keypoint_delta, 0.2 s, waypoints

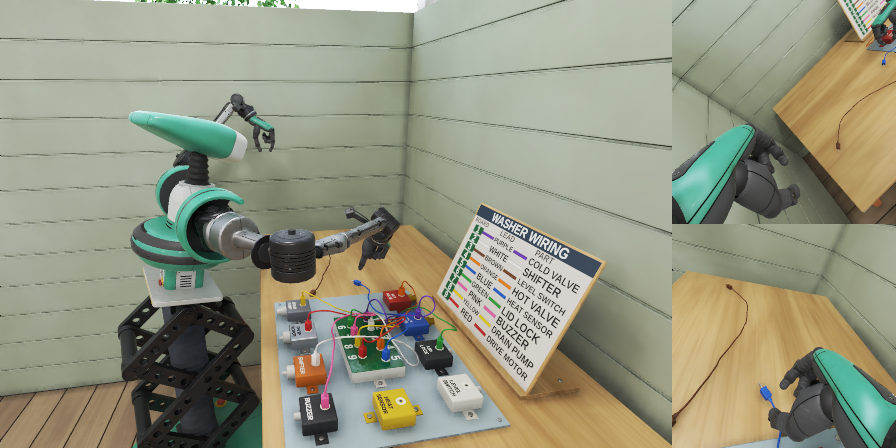R 83 497 1106, -33 94 10, 28 -1 96, 16, tips 15 26 124, 15 69 125, 7 44 74, -10 40 66, -21 39 60. L -298 214 1646, 0 100 -1, -100 0 2, 16, tips 15 -25 124, 16 -68 125, 7 -43 74, -10 -40 65, -21 -39 60. Base. Camera 594, 0 32 95, 100 0 0

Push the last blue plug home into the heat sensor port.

R505506484483491535494492521t500500500i500500500m500500500r500500500l500500500 L500500500505500500496500500t500499500i500500500m500500500r500500500l500500500 B500500500
